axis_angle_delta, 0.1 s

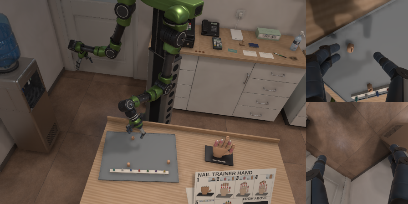R 248 -612 863, 0 0 -100, 100 0 0, 126, tips 0 -75 146, 12 74 147, -12 74 147. L 440 310 932, 0 0 -100, -26 97 0, 69, tips 0 44 145, 12 -43 147, -12 -43 146. Base. Camera 1063 1015 2182, -52 -48 -71, -72 69 6

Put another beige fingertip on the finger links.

right position: 0.0 0.0 0.0; rotation: -0.33 -0.94 -0.07 0.1
left position: 0.9 -1.3 -1.3; rotation: -0.24 -0.19 -0.95 0.5; gripper: 7.0; thumb: 0.0 0.0 0.0; index: 0.0 0.0 0.0; middle: 0.0 0.0 0.0
base: 0.0 0.0 0.0
